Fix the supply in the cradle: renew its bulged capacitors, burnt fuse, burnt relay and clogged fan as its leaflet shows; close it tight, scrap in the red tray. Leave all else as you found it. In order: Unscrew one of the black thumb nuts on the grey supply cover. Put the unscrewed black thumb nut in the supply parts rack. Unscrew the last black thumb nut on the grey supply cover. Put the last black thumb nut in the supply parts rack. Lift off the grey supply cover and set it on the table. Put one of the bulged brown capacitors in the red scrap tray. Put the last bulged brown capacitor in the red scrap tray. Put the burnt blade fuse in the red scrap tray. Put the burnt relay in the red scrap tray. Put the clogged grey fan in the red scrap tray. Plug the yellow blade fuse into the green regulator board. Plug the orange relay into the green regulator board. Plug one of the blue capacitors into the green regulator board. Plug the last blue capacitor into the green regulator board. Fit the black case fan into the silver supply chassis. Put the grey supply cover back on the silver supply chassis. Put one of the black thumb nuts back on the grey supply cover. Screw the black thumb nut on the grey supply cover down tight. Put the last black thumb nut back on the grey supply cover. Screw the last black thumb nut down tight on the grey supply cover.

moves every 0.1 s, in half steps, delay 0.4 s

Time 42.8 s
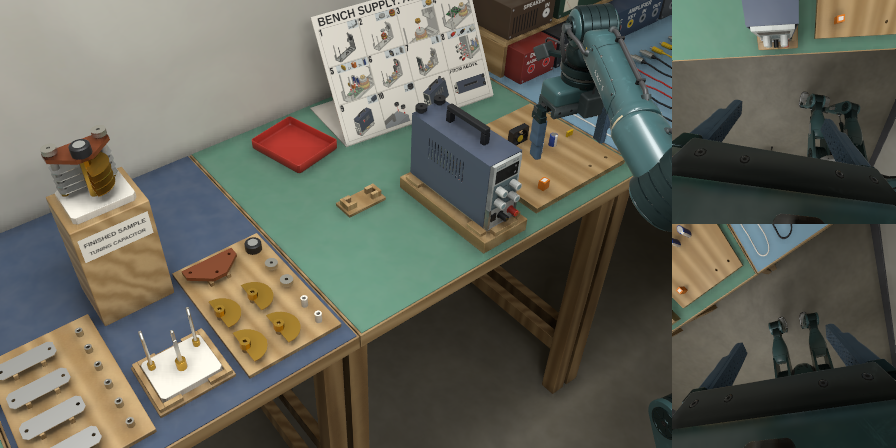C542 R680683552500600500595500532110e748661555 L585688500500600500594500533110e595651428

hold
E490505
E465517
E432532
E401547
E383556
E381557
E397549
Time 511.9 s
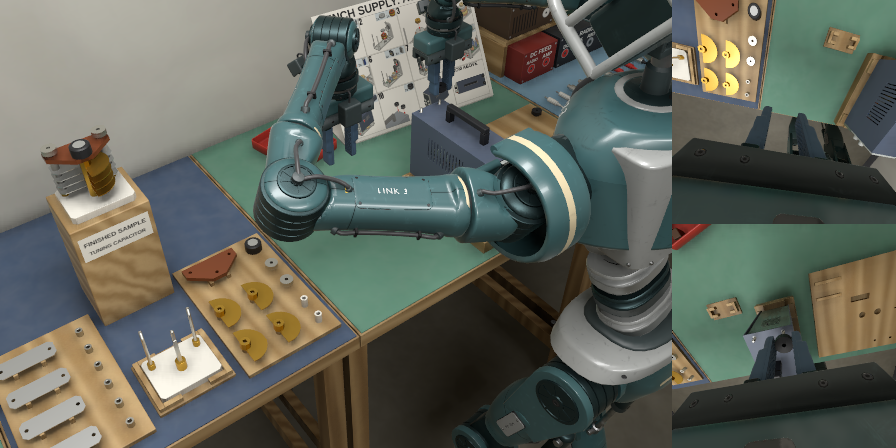C542 R540703569500600499582500557023e613659579 L490688499500600500582500557034e476650428

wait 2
R502502501
R502504501
R500506500
R501506498
R501506498502500501500
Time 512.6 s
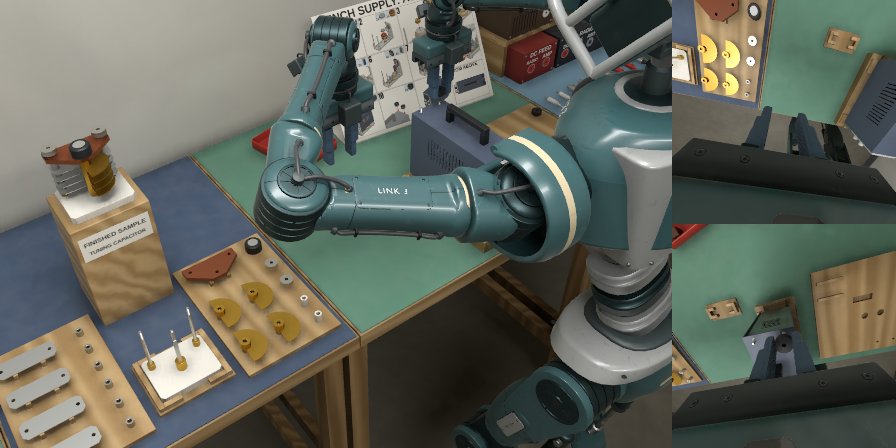C542 R540703569500600499582500557023e613660579 L490688499500600500582500557034e476650428

R501504498
hold
R500502500
hold
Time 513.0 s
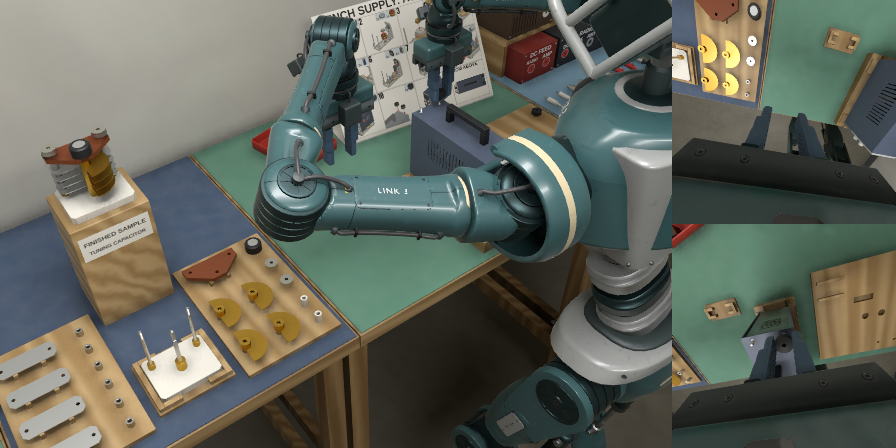C542 R540705569500600500582500557023e614660579 L490688499500600500582500557034e476650428

hold
hold
hold
R497498501
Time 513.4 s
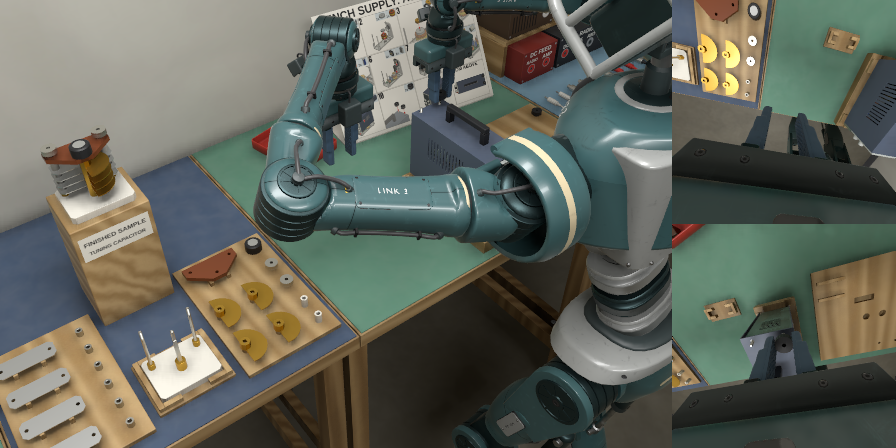C542 R540705569500600500582500557023e614660579 L490688499500600500582500557034e476650428

hold
R500500500
R501502498
R500504500
R500504500
hold
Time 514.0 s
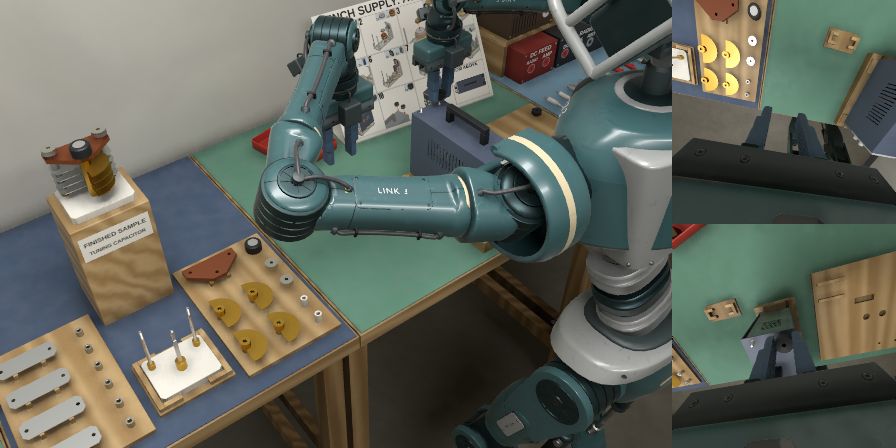C542 R540705569500600500582500557023e614660579 L490688499500600500582500557034e476650428

R500502500
hold
R500502500
R500502500
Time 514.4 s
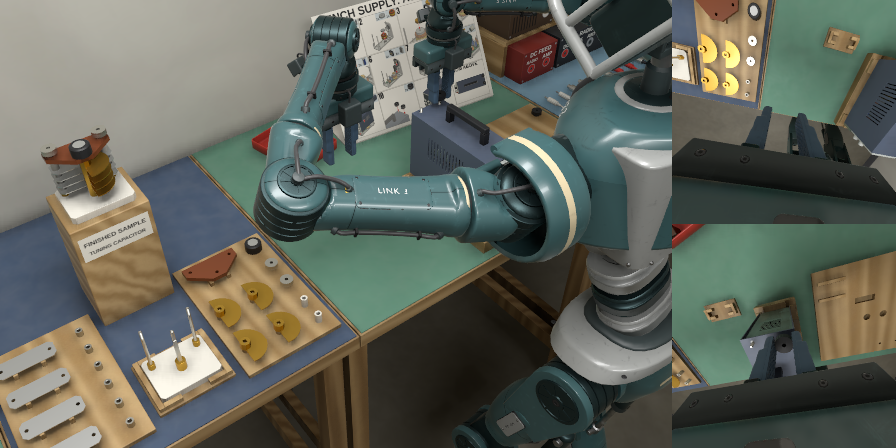C542 R540706569500600500582500557023e614661579 L490688499500600500582500557034e476650428

R500504500
hold
R502502501
R502502501
hold
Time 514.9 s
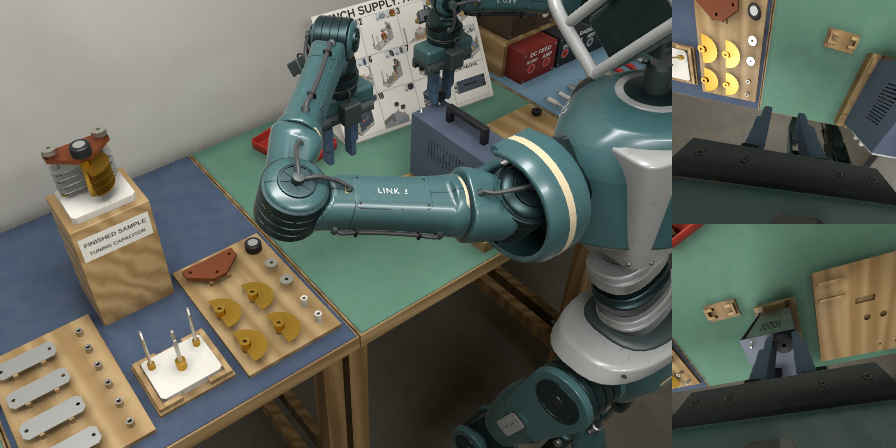C542 R540706569500600500582500557023e614661579 L490688499500600500582500557034e476650428

R500504500
R500504500
hold
R500502500
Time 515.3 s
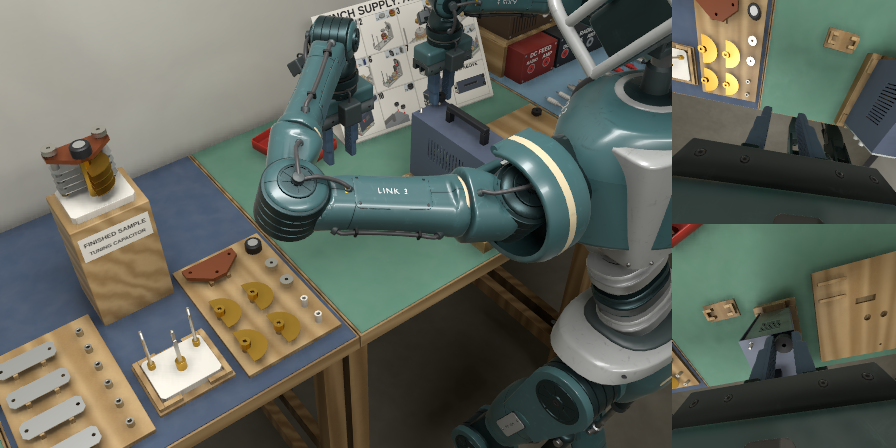C542 R540707569500600500582500557023e614661579 L490688499500600500582500557034e476650428

hold
R500502500
R500502500
R500504500
